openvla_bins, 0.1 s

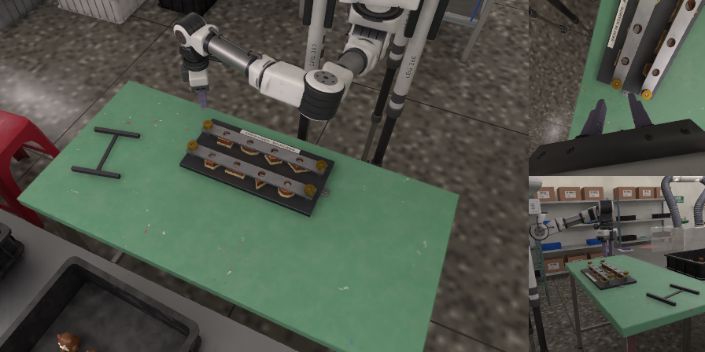R -173 -223 1204, 2 58 82, 14 81 -57, 39. Base. Camera 1023, 0 -58 -81

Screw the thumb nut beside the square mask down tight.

done
